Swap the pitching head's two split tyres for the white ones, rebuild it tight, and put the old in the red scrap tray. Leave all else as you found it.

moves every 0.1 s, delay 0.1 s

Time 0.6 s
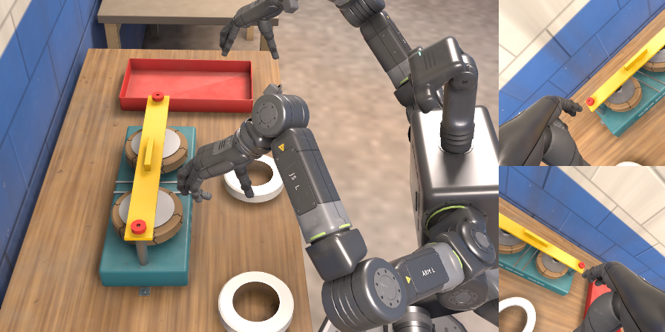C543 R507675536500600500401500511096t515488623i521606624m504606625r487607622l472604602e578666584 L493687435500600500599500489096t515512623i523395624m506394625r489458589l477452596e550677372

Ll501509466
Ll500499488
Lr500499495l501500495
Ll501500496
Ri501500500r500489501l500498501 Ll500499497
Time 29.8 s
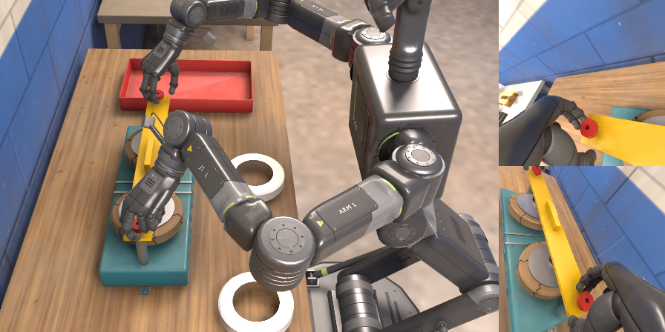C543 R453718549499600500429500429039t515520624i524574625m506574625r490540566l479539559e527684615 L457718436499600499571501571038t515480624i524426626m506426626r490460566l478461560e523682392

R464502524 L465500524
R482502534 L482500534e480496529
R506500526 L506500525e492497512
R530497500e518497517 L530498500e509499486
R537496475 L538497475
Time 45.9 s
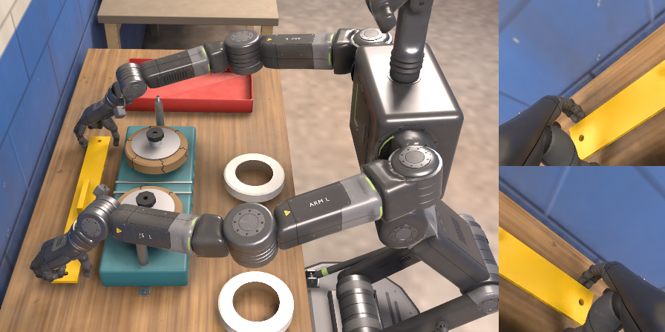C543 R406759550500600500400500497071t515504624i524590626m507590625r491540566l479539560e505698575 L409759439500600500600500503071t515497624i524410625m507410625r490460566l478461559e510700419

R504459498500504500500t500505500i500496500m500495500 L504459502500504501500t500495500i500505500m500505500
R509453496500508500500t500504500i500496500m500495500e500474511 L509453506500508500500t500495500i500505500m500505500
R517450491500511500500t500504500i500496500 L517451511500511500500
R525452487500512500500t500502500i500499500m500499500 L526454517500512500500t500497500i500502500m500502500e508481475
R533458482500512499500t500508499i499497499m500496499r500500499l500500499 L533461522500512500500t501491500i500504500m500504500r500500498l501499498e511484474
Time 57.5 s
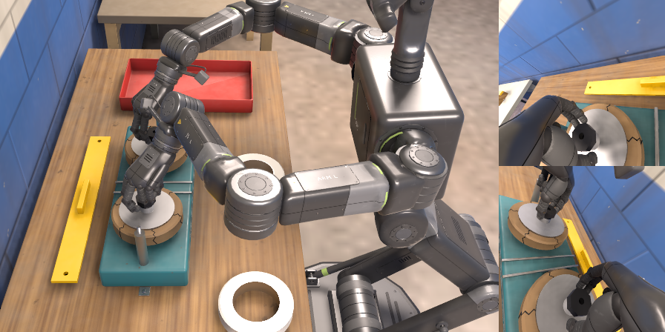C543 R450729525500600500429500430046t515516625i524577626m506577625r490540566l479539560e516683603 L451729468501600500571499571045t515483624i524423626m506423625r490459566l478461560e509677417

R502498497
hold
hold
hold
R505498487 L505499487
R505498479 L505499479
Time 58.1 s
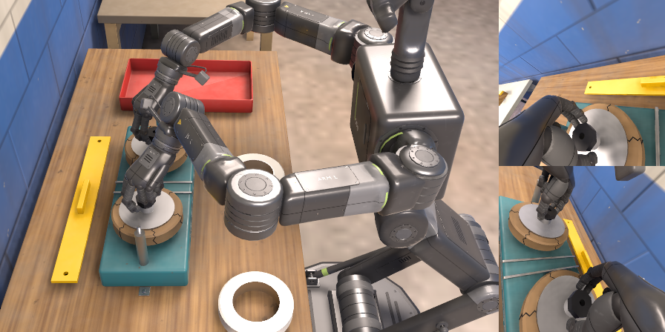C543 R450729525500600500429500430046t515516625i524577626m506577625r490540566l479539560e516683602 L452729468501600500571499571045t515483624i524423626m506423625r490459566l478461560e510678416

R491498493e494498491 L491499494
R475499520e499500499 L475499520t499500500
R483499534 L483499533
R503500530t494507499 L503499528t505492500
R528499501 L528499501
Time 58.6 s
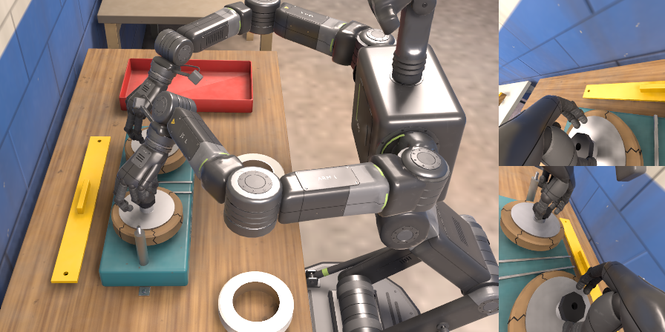C543 R446729528500600500429500430048t516515625i524577626m506577625r490540566l479539560e517683603 L447729472501600500571499571047t514485624i524423626m506423625r490459566l478461560e507678423

R538497474t500501500 L538497475t501499500e512498465
R524497461 L524498462m499503500e514496463
R501498470i500493499 L501499471t500501500m499507499e507498483
R474498500i500499500 L474499500m500502500
R464501527 L463500526
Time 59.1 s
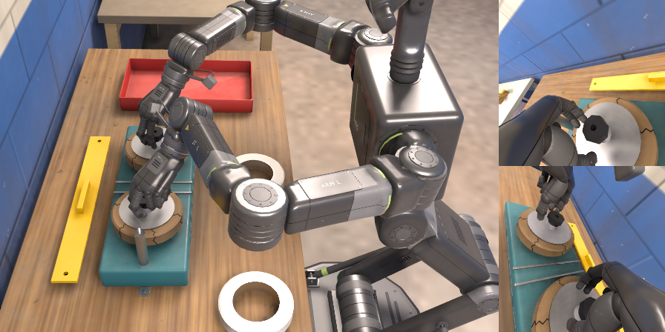C543 R453728519500600501429500430045t515517624i524576625m506578625r490540566l479539560e514682600 L454728462500600501571500571045t515483624i524423626m506423625r490459566l478461560e511678413

R480501537i500501500 L480500537m500499500
R503500530t493506500 L504499528t507493501
R529499499e512496517 L529499500
R538496473 L538497473t500499500e512496465
R524497461 L523498461e513498464
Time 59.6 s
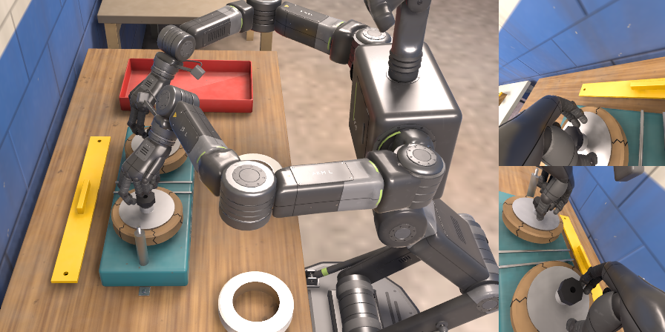C543 R450729529500600499428500430050t515516625i523585626m506578625r490540566l479539560e518682605 L452729472500600500571500570049t516484625i524423626m508416626r490459566l478461560e509678416

R501498470i500493500 L500498471m499507499e507499483
R475499500i500498500 L474499500m500502500
R464500526 L463500527
R480501537i500501500 L480500537
R502501530 L504500528t508493500
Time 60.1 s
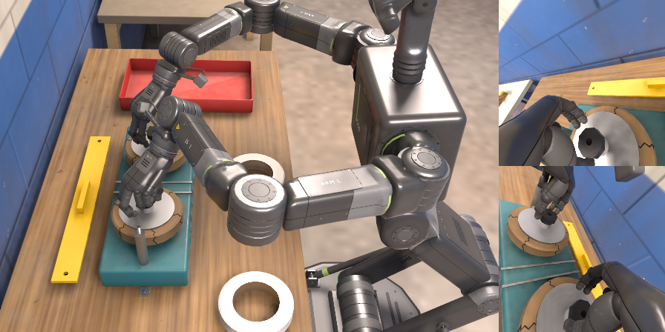C543 R446728525500600501429501430051t519511625i524577625m506577625r490540566l479539560e515683601 L447728469501600501571499570051t511489624i524423626m506423625r490459566l478461560e508678422

R528499499t498503499 L529499500
R538496472 L538497473t501499500e512497464
R525496461i501496500 L523498461
R501497470i501493499 L501499471m499507499
R474498500i500498500e491499486 L474498501t499500500m500501500
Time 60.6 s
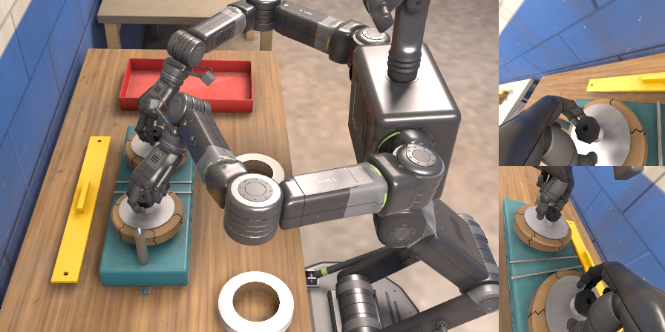C543 R455728520500600500429500430046t515517624i524578626m506578625r490540566l479539560e515682601 L456728464500600501571500570046t516483624i524422626m506422625r490459566l478461560e511678411

R464501526 L464500527
R480501537i500501500 L480500537
R503501530 L504500527t507493501
R529499499t498503500 L528499499
R539496472t500501500 L538497473t501500500e513496463
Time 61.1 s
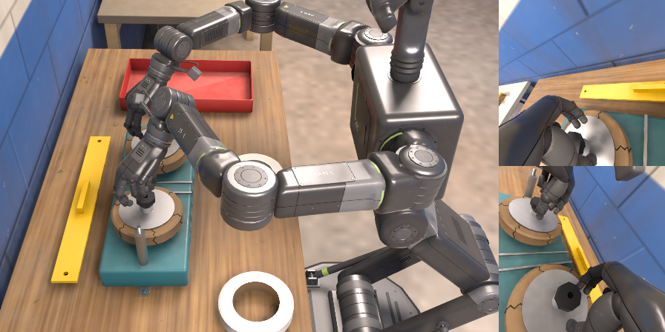C543 R447729531501600500429500430047t515516624i524578625m506577625r490540566l479539560e518683605 L449729474501600500571499570045t515483625i524423626m507423625r490459566l478461560e508679421

R524496460 L523498461
R501497470i500493500 L501498471m498507499
R474499501i500498500 L475499501m499502500
R464501527 L464500527
R480501537i500501500 L480500537m500499500
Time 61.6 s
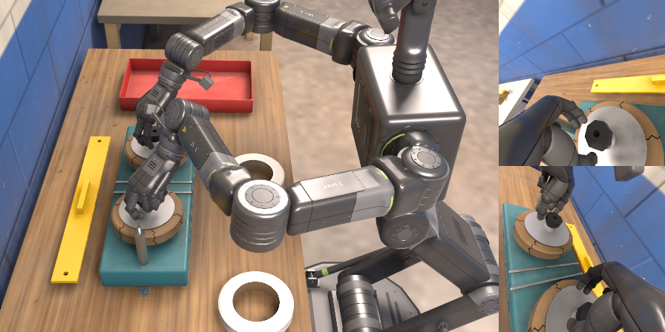C543 R449728521500600501429501430048t519514624i524577625m506577625r490540566l479539560e515683600 L451728464501600501571499570049t511487624i524423626m506423625r490459566l478461560e509678418

R503501529t493506500e514499520 L503499527t506493500
R529500499 L529499499t502497500
R538495472t500501500 L538497473t500499500e512497464
R524496461i501496500 L523498461m500504499
R501497470i500493500 L500499471m499507499
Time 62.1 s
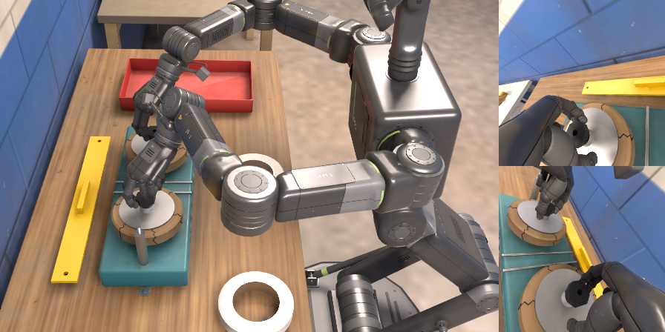C543 R453728524500600500429500430049t515517624i524580625m506582626r490540566l479539560e517682603 L455728467500600500571500570049t516483624i525418626m506420626r490459566l478461560e511678413

R474498501i500498500 L474498501m500502500
R464501526 L464500527
R480501537 L480500537
R502501528e513500519 L502500527t503494500
R517499502 L517499502t501498500e502498494
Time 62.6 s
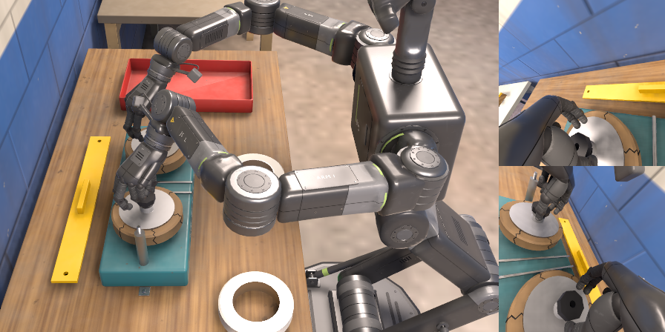C543 R445728529501600500429500430047t515515624i524577625m506577625r490540566l479539560e517683603 L447728472501600500571499570046t515485624i524423626m506423625r490459566l478461560e507679423

R517496481 L517497481e507496479
R511496477i500499500 L510497477
Ri500498500 L505499489
hold
hold
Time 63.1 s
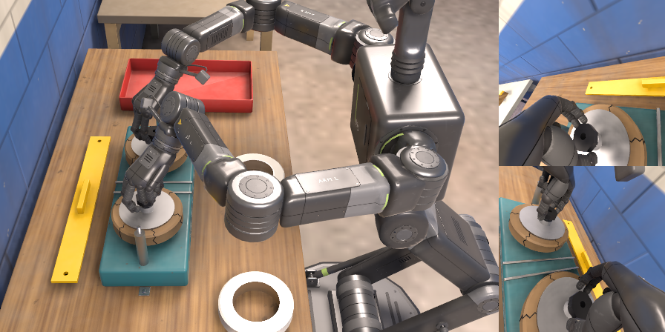C543 R450728524500600500429500430046t515516624i524577626m506577625r490540566l479539560e516682602 L452728467500600501571499571045t515484624i524423626m506423626r490459566l478461560e509678417

hold
hold
hold
L501498498
hold
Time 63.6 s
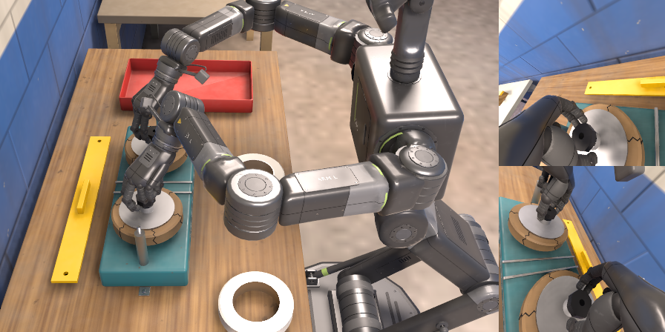C543 R450728525500600500429500430046t515516624i524577626m506577625r490540566l479539560e516682603 L452728468501600500571499571045t515484624i524423626m506423626r490459566l478461560e509678417

hold
hold
R505499487 L505499486
R506499478 L506499478
R491499494 L491499494
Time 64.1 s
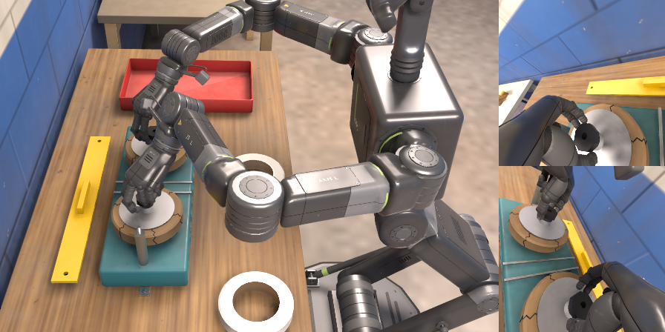C543 R451728521500600500429500430046t515516624i524577626m506577625r490540566l479539560e515682601 L453728464500600500571500571046t515484624i524423626m506423626r490459566l478461560e511678413

R475498520 L476499521t500499500
R483499535 L483499535
R501500530t496507500 L501500529t503492500
R515500504 L515500504e501497497
R516497482t500501500 L517498482t500499500
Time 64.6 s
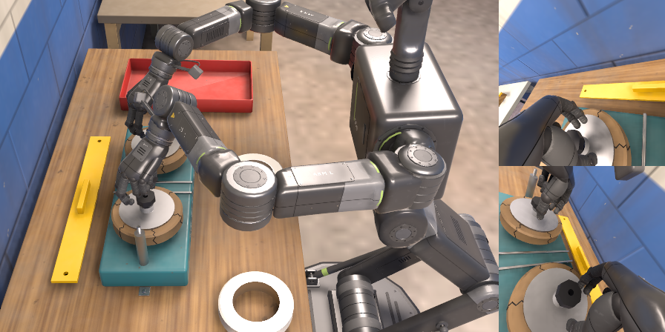C543 R447728530500600500429500430046t514516624i524578626m506577625r490540566l479539560e518683604 L449728474501600500571500570046t515483624i524423626m506422626r490459566l478461560e508678422

R511497477 L511498477
Rt501502500i500500499m500498500 Lt500498500i500503500m500501499
Rt500505500i500501500m500496500 Lt500495500i500505500
Rm500496500 Li500505500
Rt500499500m500496500 Lt500496500i500506500
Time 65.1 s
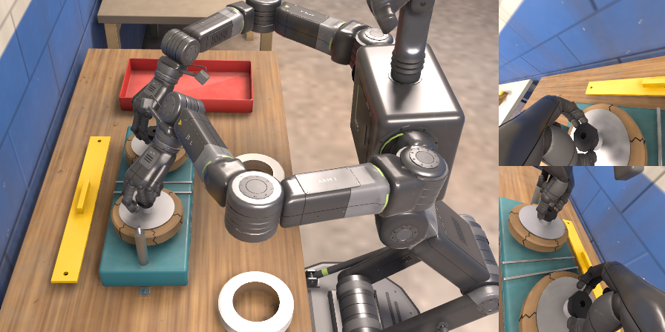C543 R450728525500600500429500430042t515520625i524579626m506574625r490540566l479539560e516683602 L452728468500600500571499571040t515480625i524427626m506422625r490459566l478461560e509678417

Rt500499500m501500500 Lt500499500i500501500
Rt500510498i499495499m500496499r500500498l500500499 Lt502490498i499506499m500505499r500500499l501500499
Rt501521495i499490498m500491497r500500497l500500497 Lt503479495i499510497m500510498r500500497l501500497
Rt502527493i499487498m499487496 Lt503473492i498514496m499512497
Rr500500497l501500497 Lt503475493r500500497l501500497
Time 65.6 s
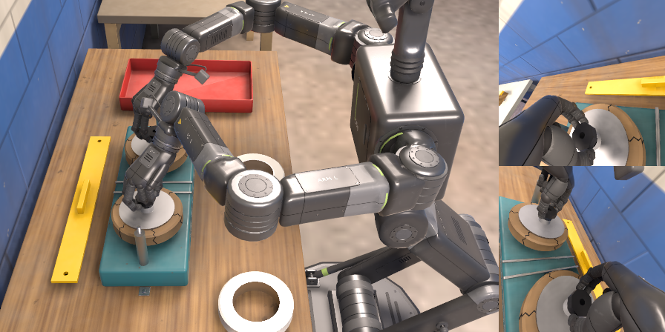C543 R450728525500600500429500430035t516523624i523573624m506573625r490540564l479539557e516683603 L452728468501600500571499571034t515477624i524428625m506427624r490459563l479461557e509678417

Rt502525493i499490498m499485495r500500497 Lt503474492i498517496m500510497r500500497l501499497
Rr500500497l501501498 Lt502482496i499513498m500506499
Rr500500497l500500498 Lm500505499r500500497l500500498
Rt501526492l500500498 Ll500500498
R501499499r500501497l500500498 Lr499499497
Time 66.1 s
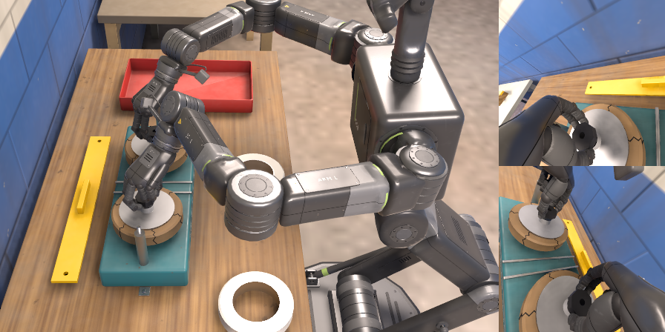C543 R450728525500600500429500430034t516523624i523572625m506572625r490540560l479540554e516683602 L452728468500600500571499571034t514477624i524428626m506427624r491460559l479461553e509678417

L500499500
Rr500501498l500501498 Lt503481496l500499499
hold
Lt504478494i498513496m500507498r500499499l500499499
Rr500501499l500501499 Lt505476493i498515496m500508498l500499499
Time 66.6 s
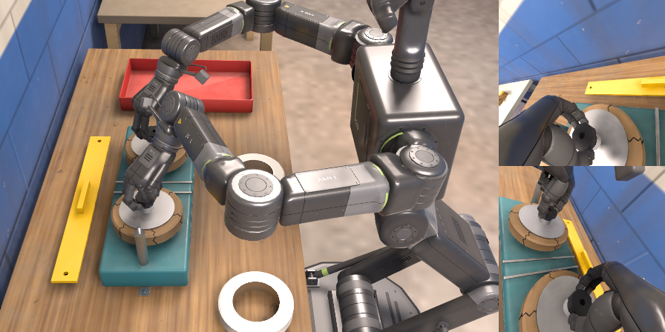C543 R450728525500600500429500430034t515523624i523572625m505572625r490541557l478541552e516683602 L452728468501600500571499571034t513478624i524428626m506428624r490458557l479459552e509678417

Lt505473492i498516496m500509498r500499499
Lt504480495i499512497m500505499r500499499l500499499
Rt501526492r499501499 Lt504477494i499514497m500507498r500499499
R500494499 L500494499t505474492i498515496m500508497
R501486499 L500486499t505473492i498516496m500509497
R500477501500501500500e500486499 L501477497500501501500
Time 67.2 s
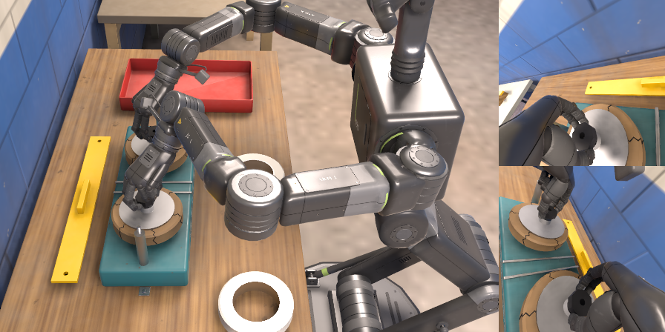C543 R450727525500600500429500430034t515523624i523572625m505572625r490543556l478542551e516682602 L452727468501600500571499571034t514477624i523428626m506428624r490457556l478458550e509677417

R499471506500502500500 L503471493500502501500
R495470517500504500500 L509470482500504500500t503481495i499513497m500505499
R490472532500506501500 L515471467500506500500m500504499
R485477545500507500500 L519477454500507500500t502481495i498512497e524490455
R483483552500508500500 L521484447500507500500e531493449
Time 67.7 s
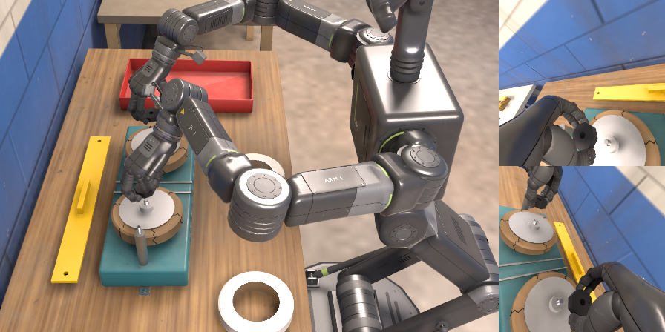C543 R447715533500600500425500434034t515523624i523572625m505573625r489543556l478542551e519677606 L455714459500600500575500566034t515477624i524428626m506428624r490457556l478458550e516671405

R482492553500508500500 L521493446500507500500
R482501553500508500500 L521500446500508500500
R484517547500508500500 L519515452500508499500t502481495i499514497m500506498
R487533538501508500500 L515532462500508499500t502482495i499513497m500505498
R490546529501507500500e507516508 L512546473500507500500t502481495i499514497m500506498
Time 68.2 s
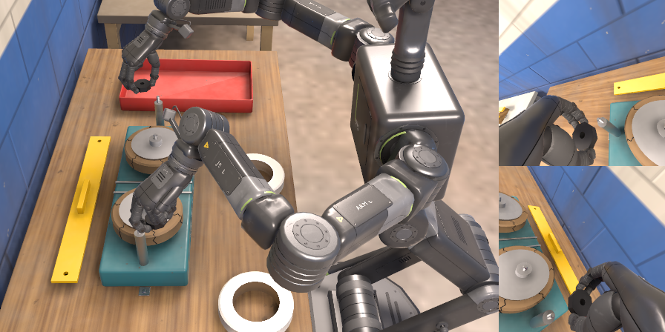C543 R438716558500600499417500445034t515523624i523572625m505573625r489543556l478542551e524680612 L464715435500600500583500556034t515477624i524428626m506428624r490457556l478458550e533675383

R492552524500507500500t500525492m501485495 L510552478500507500500e522521481
R492554524500508501500 L510555479500507500500t502482496i498513497m500505499e522520483
R493552523500508501500 L509553479500507500500e522519484
R494550521500507500500 L509552480500507500500e520520487
R495548519500506500500 L508549482500507500500e517517490
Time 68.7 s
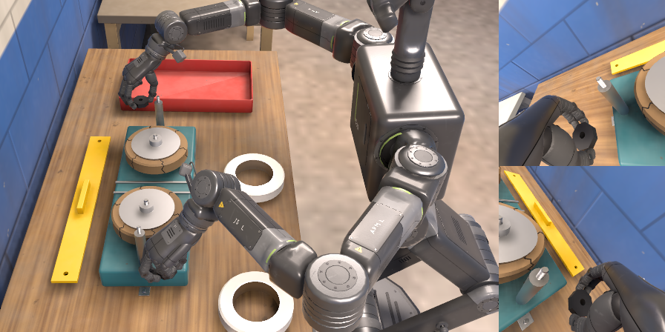C543 R434741570500600500410500456034t513523624i524572625m507573625r489543556l478542551e526689614 L468741424500600500589499545034t515477624i524428626m506428624r490457556l478458550e544686374

R495540514500505501500 L506541487500506501500t502480495m500506498
R498533508500504501500t503525492 L504533493500504501500t503478494i498515496m500507498
R500523503500503500500 L502524497t503475493i498516496m500508498
R501518501 L501519499500501500500t502482496i499513497m500505499
R501512500 L501512500
